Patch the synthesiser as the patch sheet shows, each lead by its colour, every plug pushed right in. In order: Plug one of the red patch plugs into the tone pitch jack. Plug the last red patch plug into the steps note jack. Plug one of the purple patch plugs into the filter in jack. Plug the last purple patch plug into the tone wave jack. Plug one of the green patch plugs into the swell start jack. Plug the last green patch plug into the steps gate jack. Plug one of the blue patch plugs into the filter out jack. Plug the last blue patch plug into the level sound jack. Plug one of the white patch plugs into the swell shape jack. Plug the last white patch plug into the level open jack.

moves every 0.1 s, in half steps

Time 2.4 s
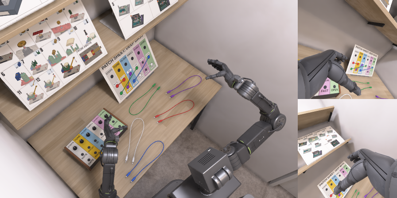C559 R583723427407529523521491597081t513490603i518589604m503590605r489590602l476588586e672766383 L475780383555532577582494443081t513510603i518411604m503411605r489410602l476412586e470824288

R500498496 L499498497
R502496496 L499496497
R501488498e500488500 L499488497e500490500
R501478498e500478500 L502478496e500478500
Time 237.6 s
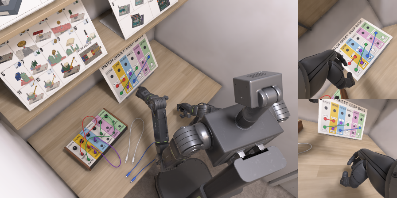C559 R562826419464592487465500594012t514522590i514557592m506537562r491533556l482533550e661792400 L504797431480594527555534424012t514478590i514443592m505463562r492466555l482467550e536799334

B477540552
B472546562
L498498495 B468551568
B467554572
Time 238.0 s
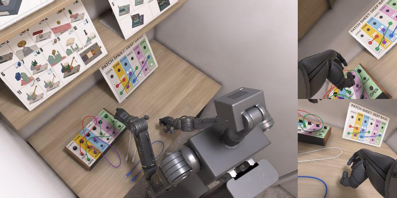C559 R534826391467592481449500586012t514522590i514557592m506537562r491533556l482533550e636792392 L474797393476594524568534435012t514478590i514443592m505463562r492466555l482467550e524799304

B467554572
B468552570
B471548564
B475542555
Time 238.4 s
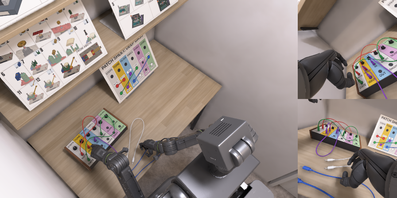C559 R508826354472593475432499573012t514522590i514557592m506537562r491533556l482533550e608792376 L449797343472594519580534450012t514478590i514443592m505463562r492466555l482467550e516799267

B480534544
B486524532
B493513517
hold
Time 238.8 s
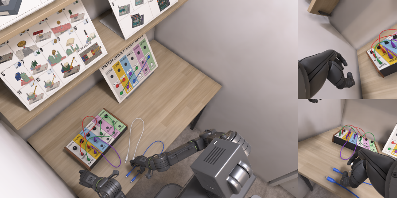C559 R499826334475593472425499566012t514522590i514557592m506537562r491533556l482533550e596792366 L442797318470594516584534458012t514478590i514443592m505463562r492466555l482467550e516799249

hold
hold
hold
hold
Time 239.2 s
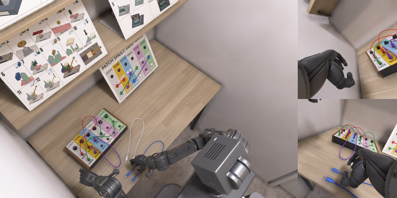C559 R499826335474592472425500566012t514522590i514557592m506537562r491533556l482533550e596792366 L442797319470594515584534458012t514478590i514443592m505463562r492466555l482467550e516799249

hold
hold
hold
R502504501
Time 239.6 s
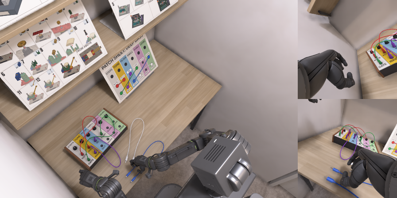C559 R499826335474592472425500566012t514522590i514557592m506537562r491533556l482533550e596792366 L442797318470594515584534458012t514478590i514443592m505463562r492466555l482467550e516799249

R502510501497500501500
R501524503497500503500
R499538506494500504500
R495550511493500506500
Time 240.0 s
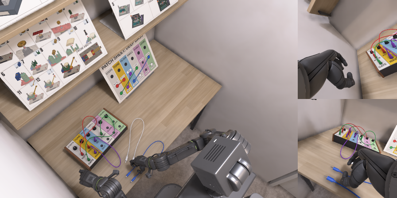C559 R499830335474592470425500566012t514522590i514557592m506537562r491533556l482533550e597792366 L442797318470594515584534458012t514478590i514443592m505463562r492466555l482467550e516799249

R493554512492500508500
R492548509492500508500
R495536507
R497520503
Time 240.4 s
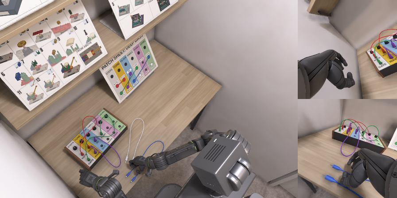C559 R498838337470589466425500566012t514522590i514557592m506537562r491533556l482533550e598793365 L442797318470594515584534458012t514478590i514443592m505463562r492466555l482467550e516799249

hold
R500502500499500502500
hold
hold
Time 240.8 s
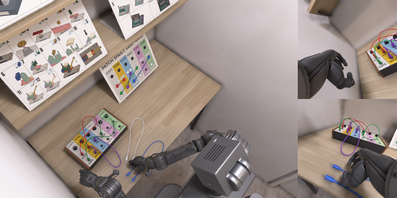C559 R497839337470589466425500566012t514522590i514557592m506537562r491533556l482533550e598793365 L442797318470594515584534458012t514478590i514443592m505463562r492466555l482467550e516799249

hold
R493506495
R484514491
R470526485
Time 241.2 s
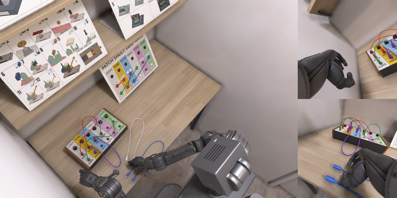C559 R496840337470589466425500566012t514522590i514557592m506537562r491533556l482533550e597793364 L442797318470594515584534458012t514478590i514443592m505463562r492466555l482467550e516799249

R462534482e457508479
R466540483
R475538487
R488532493
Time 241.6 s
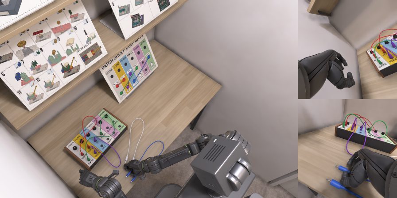C559 R490847334470589466425500566012t514522590i514557592m506537562r491533556l482533550e591795360 L442797318470594515584534458012t514478590i514443592m505463562r492466555l482467550e516799249

R495522496
hold
hold
hold
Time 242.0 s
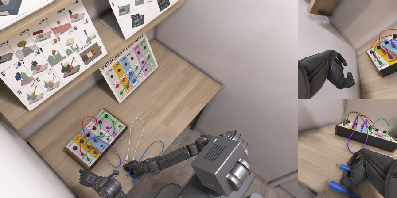C559 R490849334470589466425500566012t514522590i514557592m506537562r491533556l482533550e590795359 L442797318470594515584534458012t514478590i514443592m505463562r492466555l482467550e516799249

R503500499
hold
hold
Rt501504500i501496500
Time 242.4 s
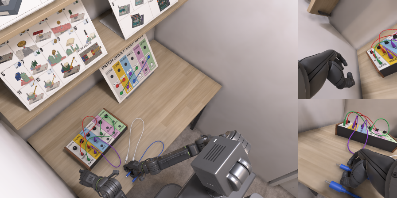C559 R490849334470589466425500566012t514522590i514557592m506537562r491533556l482533550e590795359 L442797318470594515584534458012t514478590i514443592m505463562r492466555l482467550e516799249

Ri501495500
Rt500504500
Rt500503500i500495500
Ri500495500
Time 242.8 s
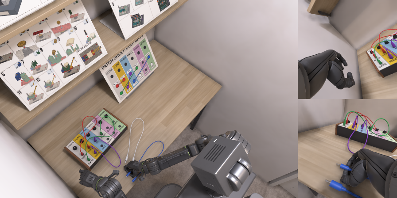C559 R490849333470589466425500566004t515527590i515551592m506537562r491533556l482533550e591795359 L442797318470594515584534458012t514478590i514443592m505463562r492466555l482467550e516799249

Ri500495500
hold
Rt500504498i501495497r500500499l500500499
Rt501512493i502488492m500500498r500500498l500500498
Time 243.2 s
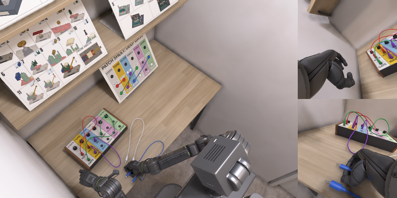C559 R490849334470589466425500566002t515527590i515548592m506537562r491533555l482533550e590795359 L442797318470594515584534458012t514478590i514443592m505463562r492466555l482467550e516799249

Rt502517490i504485489m500500497r500500497
Rt502512494i502489493l501500498
Rt501509496i499492496m500500497r500500498l501500498
R503500499m500500497r500500498
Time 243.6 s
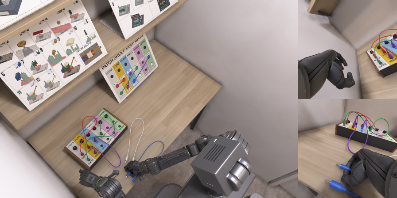C559 R490849334470589466425500566001t515528590i516547591m506537559r492533553l482533547e590795359 L442797318470594515584534458012t514478590i514443592m505463562r492466555l482467550e516799249

Rr500500498l500500498
Rm500500497r500500498l500500498
hold
Rt502508496m500500498r500500498l500500498
Rm500500498r500501498
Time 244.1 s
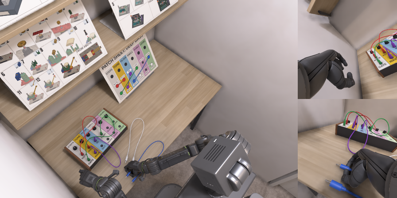C559 R490849333470589466425500566001t514528590i515547591m506537555r492533550l482533545e591795359 L442797318470594515584534458012t514478590i514443592m505463562r492466555l482467550e516799249

hold
R502498501
R502496501
R502488501m500501499r500501499l500501499
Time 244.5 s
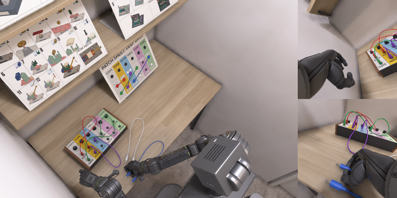C559 R490849334470589466425500566001t515528590i515547591m506537553r492534548l482533544e591795359 L442797318470594515584534458012t514478590i514443592m505463562r492466555l482467550e516799249

R501474498
R501456498
R501438498
R504424502501496498500e499486532
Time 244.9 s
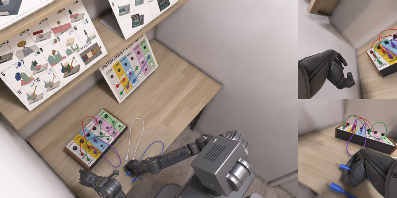C559 R490843334470589466425500566002t515528590i515547591m506538552r492535548l482534543e591795360 L442797318470594515584534458012t514478590i514443592m505463562r492466555l482467550e516799249

R509418508503488497500t501510495i502491495r500501499l500501500
R521420522509476495500t501512494i502489494
R535430535514462493500t502514493i503487493
R547440548519448491500t502516491i502485490
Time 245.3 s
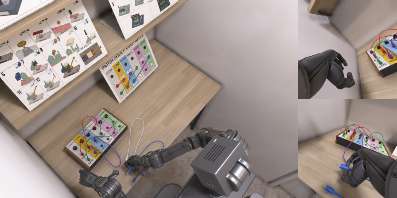C559 R493830336475591467418499558001t515528590i517547591m506538552r492536547l481535543e592790370 L442797318470594515584534458012t514478590i514443592m505463562r492466555l482467550e516799249

R556448557524436491500t503517490i503484489
R560452563527430492500t503519488i504483488
R561456565528426495500e527398610
R554458562532428496500e521398594
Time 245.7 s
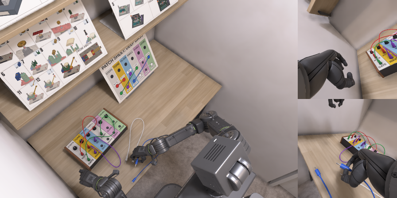C559 R502823346490596475403497524001t515529590i516547591m506538552r492536547l481535543e596777387 L442797318470594515584534458012t514478590i514443592m505463562r492466555l482467550e516799249

R538464558536430498500
R520470550541434500500
R500478541548438505500
R483482534551442509500
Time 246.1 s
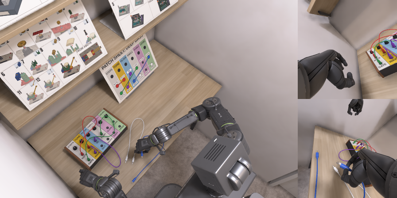C559 R507818356496600495401495485001t516529590i516547591m506538552r492536547l481535543e596764397 L442797318470594515584534458012t514478590i514443592m505463562r492466555l482467550e516799249

R469486532553444514500t502517490i504484489
R454486530555448519500t501513493i502488492r499501499l500500499
R439486530556450526500t501509495i502491495
R425488529556454531500
